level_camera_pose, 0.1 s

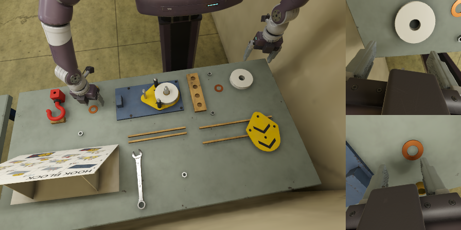R -360 764 394, 1 100 1, -100 1 7, 60. L 370 670 565, -1 100 -1, -99 -1 11, 94. Base. Camera 816, 0 92 40, 100 0 0
R410691348501600501400501507060 L593668391499600499401499511094 B500500500

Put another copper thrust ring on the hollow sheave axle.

R407693348501600500401501515060 L602667395501600500400500495094
